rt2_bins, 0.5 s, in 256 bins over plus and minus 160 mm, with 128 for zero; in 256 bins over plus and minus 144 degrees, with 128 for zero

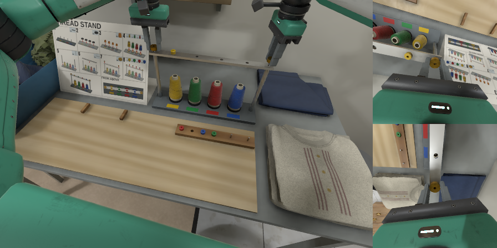R 695 -96 247, 0 0 -100, 97 26 0, 27. L 679 294 242, 0 0 -100, -10 99 0, 25. Base. Head 15 50. Camera 131 38 537, 62 15 -77, 25 -97 1

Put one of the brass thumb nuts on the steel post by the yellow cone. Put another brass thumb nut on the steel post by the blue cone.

0 128 128 125 128 128 128 213 128 128 128 128 128 128 210 128 128 128 128 128
